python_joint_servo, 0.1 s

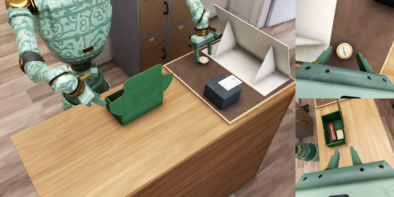R joints 76 16 -22 53 118 -137 -16, 622 -173 208, 1 59 -81, 100 0 1, 33. L joints 72 70 -75 90 99 -81 46, 514 462 55, 25 2 -97, 4 -100 -1, 75. Torso joints 348. Base. Camera 1380 -480 1052, -57 39 -72, 57 82 0
right.servo_j([1.324, 0.276, -0.379, 0.922, 2.068, -2.390, -0.283])
right.gripper.move(0.033)
left.servo_j([1.252, 1.227, -1.302, 1.576, 1.726, -1.419, 0.809])
left.gripper.move(0.075)
torso.move(0.348)
base.move(0.000, 0.000, 0.000)

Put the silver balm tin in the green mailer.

left.servo_j([1.208, 1.213, -1.309, 1.557, 1.684, -1.355, 0.788])
